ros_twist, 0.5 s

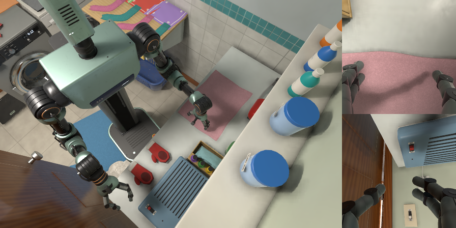R 510 -260 1094, 77 0 -64, 0 100 0, 45, tips 0 -32 145, 12 31 146, -12 30 146. L 407 313 898, 1 1 -100, -98 -18 -1, 118, tips 0 67 148, 12 -68 148, -12 -68 148. Base. Camera 611 -73 2033, -28 24 -93, 64 77 0

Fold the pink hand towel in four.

right_twist: {linear: {x: 0.000, y: 0.000, z: 0.000}, angular: {x: 0.00, y: 0.00, z: 0.00}}
right_gripper: {position: 0.045}
right_thumb: {thumb_x: 0.000, thumb_y: 0.000, thumb_z: 0.000}
right_index: {index_x: 0.000, index_y: 0.000, index_z: 0.000}
right_middle: {middle_x: 0.000, middle_y: 0.000, middle_z: 0.000}
left_twist: {linear: {x: -0.034, y: -0.006, z: 0.006}, angular: {x: 0.00, y: 0.00, z: 0.00}}
left_gripper: {position: 0.110}
left_thumb: {thumb_x: 0.000, thumb_y: 0.004, thumb_z: -0.008}
left_index: {index_x: 0.000, index_y: -0.001, index_z: -0.006}
left_middle: {middle_x: 0.000, middle_y: -0.003, middle_z: -0.006}
cmd_vel: {linear: {x: 0.000, y: 0.000}, angular: {z: 0.000}}
